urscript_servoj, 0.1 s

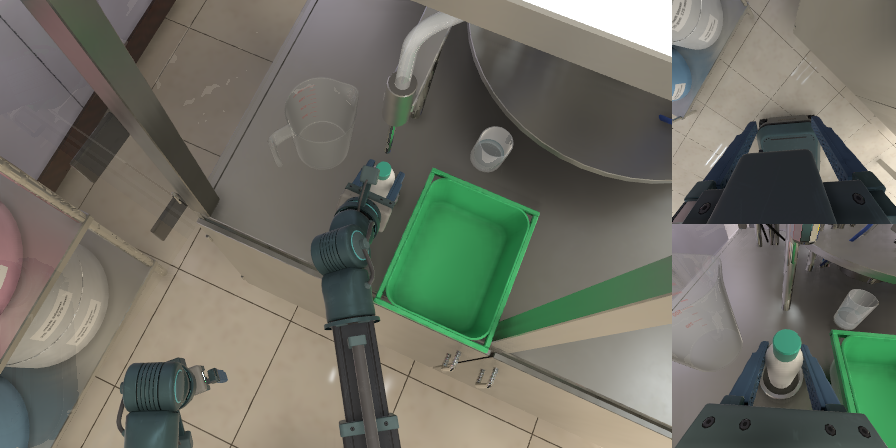R joints 12 104 104 -35 -48 -133, 782 -428 873, 57 -56 -61, -70 -71 -1, 44. L joints -19 68 68 0 -90 19, 559 -2 779, 0 0 -100, 0 -100 0, 80. Torso joints 529. Camera 480 -226 1791, 26 -10 -96, -35 -94 0
servoj([0.2071, 0.104, 0.104, -0.6155, -0.8346, -2.3187]) # right
rq_move(114) # right
servoj([-0.3255, 0.068, 0.068, -0.0004, -1.5715, 0.3258]) # left
rq_move(0) # left
set_torso([0.529])

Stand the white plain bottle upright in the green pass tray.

servoj([0.1971, 0.099, 0.099, -0.6750, -0.8023, -2.2682]) # right
rq_move(132) # right
